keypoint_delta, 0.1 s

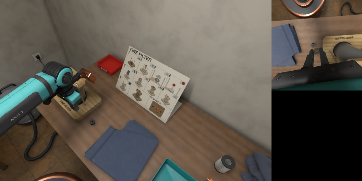R -289 647 435, 0 100 1, -84 0 54, 19. Base. Camera 1654, 1 76 65, 100 -1 0

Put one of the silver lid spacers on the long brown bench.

R501570481483499510516500490 B500500500
